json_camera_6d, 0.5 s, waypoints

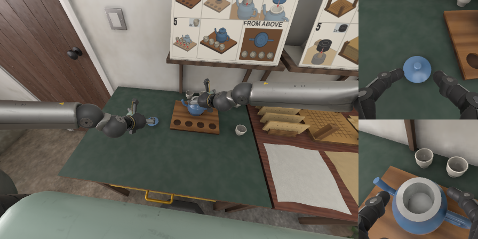R 103 -112 714, -28 -19 94, 93 -28 23, 82, tips 0 -51 145, 23 103 129, 0 49 147, -23 101 131. L -166 -9 663, 22 -14 97, 96 23 -19, 40, tips 0 30 145, 23 -100 131, 0 -28 147, -23 -102 129. Base. Camera 1384, 0 -62 -78
{"right": {"position": [0.103, -0.112, 0.714], "rotation": [-0.222, -0.942, -0.252, 0.933, -0.280, 0.226], "gripper": 0.082, "thumb": [0.000, -0.051, 0.145], "index": [0.023, 0.103, 0.129], "middle": [0.000, 0.049, 0.147], "ring": [-0.023, 0.101, 0.131]}, "left": {"position": [-0.166, -0.009, 0.663], "rotation": [0.194, -0.963, -0.185, 0.956, 0.228, -0.185], "gripper": 0.040, "thumb": [0.000, 0.030, 0.145], "index": [0.023, -0.100, 0.131], "middle": [0.000, -0.028, 0.147], "ring": [-0.023, -0.102, 0.129]}, "base": [0.000, 0.000, 0.000]}

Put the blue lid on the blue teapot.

{"right": {"position": [0.116, -0.102, 0.676], "rotation": [-0.217, -0.944, -0.247, 0.938, -0.272, 0.216], "gripper": 0.082, "thumb": [0.000, -0.051, 0.145], "index": [0.023, 0.102, 0.129], "middle": [0.000, 0.049, 0.147], "ring": [-0.023, 0.104, 0.128]}, "left": {"position": [-0.165, -0.007, 0.672], "rotation": [0.195, -0.963, -0.185, 0.956, 0.229, -0.185], "gripper": 0.036, "thumb": [0.000, 0.028, 0.145], "index": [0.023, -0.101, 0.131], "middle": [0.000, -0.025, 0.147], "ring": [-0.023, -0.102, 0.128]}, "base": [0.000, 0.000, 0.000]}
